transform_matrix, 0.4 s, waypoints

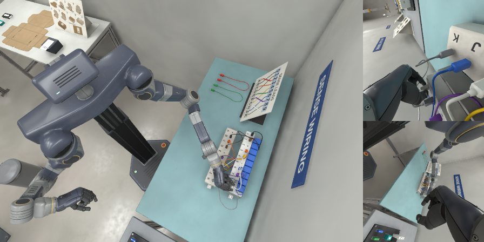R 281 -302 348, 56 10 -82, -18 98 0, 14, tips 15 26 124, 15 68 125, 6 43 74, -10 40 66, -22 39 59. L 653 214 115, 82 31 -47, -34 94 3, 2, tips 13 -37 123, 15 -64 126, 7 -45 62, -10 -43 56, -22 -42 51. Base. Camera 664 16 1222, -39 23 -89, 69 71 -12
right matrix: -0.807 -0.177 0.563 0.281 -0.146 0.984 0.100 -0.302 -0.572 -0.001 -0.820 0.348; gripper: 0.014; thumb: 0.015 0.026 0.124; index: 0.015 0.068 0.125; middle: 0.006 0.043 0.074; ring: -0.010 0.040 0.066; little: -0.022 0.039 0.059
left matrix: -0.455 -0.337 0.825 0.653 -0.135 0.941 0.310 0.214 -0.880 0.030 -0.473 0.115; gripper: 0.002; thumb: 0.013 -0.037 0.123; index: 0.015 -0.064 0.126; middle: 0.007 -0.045 0.062; ring: -0.010 -0.043 0.056; little: -0.022 -0.042 0.051
base: 0.000 0.000 0.000

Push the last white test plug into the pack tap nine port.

right matrix: -0.807 -0.177 0.563 0.281 -0.146 0.984 0.101 -0.303 -0.572 0.000 -0.820 0.348; little: -0.021 0.039 0.059
left matrix: -0.454 -0.337 0.825 0.653 -0.134 0.941 0.311 0.213 -0.881 0.031 -0.473 0.115; gripper: 0.010; thumb: 0.014 -0.030 0.124; middle: 0.007 -0.043 0.069; ring: -0.010 -0.040 0.062; little: -0.021 -0.039 0.055
base: 0.000 0.000 -0.001
